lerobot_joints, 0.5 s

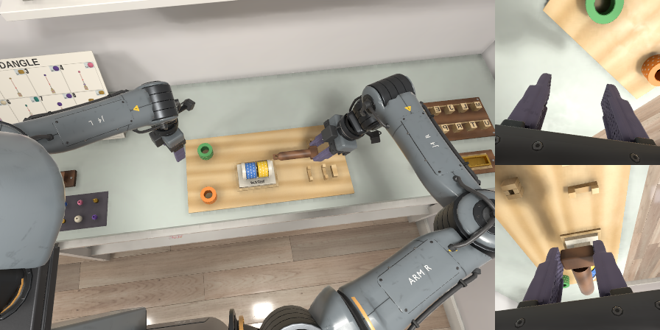R joints 101 71 -110 87 -74 28 17, 466 -431 977, 0 42 -91, -100 -1 0, 37. L joints 107 -9 -130 68 -61 33 -70, 536 -13 953, -5 7 -100, -84 -54 0, 60. Torso joints 506. Base. Camera 139 -192 1752, 37 -4 -93, -12 -99 -1
{"right_j1.pos": 101.2, "right_j2.pos": 71.0, "right_j3.pos": -109.9, "right_j4.pos": 86.8, "right_j5.pos": -73.9, "right_j6.pos": 28.2, "right_j7.pos": 17.1, "right_grip.pos": 39, "left_j1.pos": 107.5, "left_j2.pos": -9.1, "left_j3.pos": -129.9, "left_j4.pos": 67.9, "left_j5.pos": -60.8, "left_j6.pos": 33.4, "left_j7.pos": -69.6, "left_grip.pos": 64, "t1.pos": 506.2, "forward.pos": 0.0, "left.pos": 0.0, "turn_left.pos": 0.0}

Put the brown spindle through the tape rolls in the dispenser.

{"right_j1.pos": 101.4, "right_j2.pos": 71.1, "right_j3.pos": -109.8, "right_j4.pos": 86.6, "right_j5.pos": -74.2, "right_j6.pos": 28.3, "right_j7.pos": 16.8, "right_grip.pos": 29, "left_j1.pos": 107.5, "left_j2.pos": -9.4, "left_j3.pos": -130.0, "left_j4.pos": 67.6, "left_j5.pos": -60.8, "left_j6.pos": 33.5, "left_j7.pos": -69.6, "left_grip.pos": 64, "t1.pos": 506.2, "forward.pos": 0.0, "left.pos": -19.4, "turn_left.pos": 0.0}
